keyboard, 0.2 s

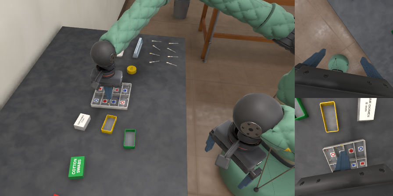R -128 661 622, 0 100 0, -100 0 7, 0. L 227 535 267, 0 100 0, -53 0 85, 110. Camera 721, 3 73 68, 100 -4 0

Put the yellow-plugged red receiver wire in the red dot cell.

R> a12 f4 w12
